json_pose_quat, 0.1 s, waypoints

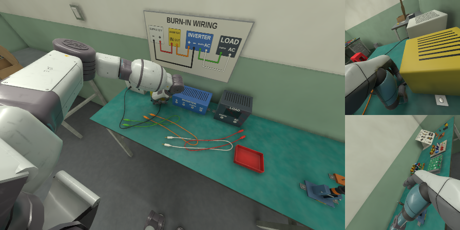R 361 -540 302, 87 45 -19, 43 -89 -13, 119, tips 21 -14 152, 30 130 154, 6 130 155. L 703 384 9, 16 7 -99, 43 -90 0, 6, tips 24 -39 133, 26 -77 135, 8 -55 93. Base. Head 26 51. Camera 192 33 622, 57 28 -77, 44 -90 0
{"right": {"position": [0.361, -0.540, 0.302], "rotation": [0.188, -0.760, -0.131, -0.608], "gripper": 0.119, "thumb": [0.021, -0.014, 0.152], "index": [0.030, 0.130, 0.154], "middle": [0.006, 0.130, 0.155]}, "left": {"position": [0.703, 0.384, 0.009], "rotation": [0.018, -0.971, -0.221, -0.084], "gripper": 0.006, "thumb": [0.024, -0.039, 0.133], "index": [0.026, -0.077, 0.135], "middle": [0.008, -0.055, 0.093]}, "base": [0.000, 0.000, 0.000], "head": [0.453, 0.886]}

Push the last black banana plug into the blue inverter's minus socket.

{"right": {"position": [0.361, -0.541, 0.302], "rotation": [0.187, -0.760, -0.130, -0.608]}, "left": {"position": [0.704, 0.384, 0.001], "rotation": [0.018, -0.972, -0.218, -0.087], "index": [0.027, -0.077, 0.135]}, "base": [0.000, 0.000, -0.001], "head": [0.438, 0.882]}
